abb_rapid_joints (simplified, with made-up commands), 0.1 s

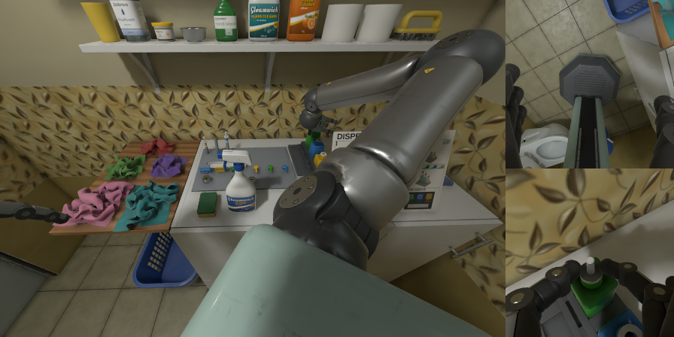R joints 40 128 -71 110 -49 -41 -102, 192 -865 1018, 0 -87 -50, -100 -2 3, 17, tips 0 -18 145, 23 85 141, 0 18 146, -23 85 141. L joints 143 10 -117 96 -69 50 -98, 485 29 1132, 0 0 -100, 0 -100 0, 126, tips 0 76 145, 23 -74 147, 0 -74 147, -23 -74 147. Torso joints 673. Base. Head -61 42. Camera 94 -75 1406, 36 -64 -68, -87 -49 0
T_ROB_R: MoveAbsJ [40.4,128.0,-71.5,110.2,-49.0,-41.5,-101.7], v10, fine, tool0;
T_ROB_R: g_MoveTo 17.5;
T_ROB_R: Set_thumb [0.0,-17.6,144.6];
T_ROB_R: Set_index [23.0,85.4,141.4];
T_ROB_R: Set_middle [0.0,17.6,146.1];
T_ROB_R: Set_ring [-23.0,85.4,141.4];
T_ROB_L: MoveAbsJ [142.8,10.1,-117.3,95.6,-69.2,50.0,-98.0], v10, fine, tool0;
T_ROB_L: g_MoveTo 126.1;
T_ROB_L: Set_thumb [0.0,75.7,144.9];
T_ROB_L: Set_index [23.0,-74.0,146.6];
T_ROB_L: Set_middle [0.0,-74.0,146.6];
T_ROB_L: Set_ring [-23.0,-74.0,146.6];
Set_torso [673.0];
Set_base [0.0,0.0,0.0];
Set_head [-60.5,42.4];

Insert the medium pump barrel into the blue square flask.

T_ROB_R: g_MoveTo 24.6;
T_ROB_R: Set_thumb [0.0,-22.5,144.4];
T_ROB_R: Set_index [23.0,98.5,133.0];
T_ROB_R: Set_middle [0.0,21.4,146.0];
T_ROB_R: Set_ring [-23.0,98.5,133.0];
